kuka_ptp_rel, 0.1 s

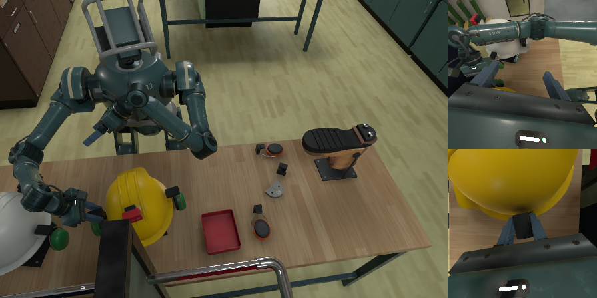R joints 74 31 -53 73 -84 99 -61, 538 -127 185, -11 51 -85, 98 21 1, 32. L joints 79 6 -41 115 -103 88 -6, 346 -110 370, 16 -79 -59, -93 7 -35, 92. Torso joints 319. Base. Camera 1004 188 1087, -60 13 -79, 16 99 4

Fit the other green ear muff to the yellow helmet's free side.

R: PTP_REL {A1 -0.35, A2 -0.04, A3 0.00, A4 -0.12, A5 0.07, A6 -0.29, A7 -0.19}
R: GRIP(0.0)
L: PTP_REL {A1 -0.05, A2 0.07, A3 0.05, A4 0.00, A5 0.04, A6 -0.01, A7 -0.07}
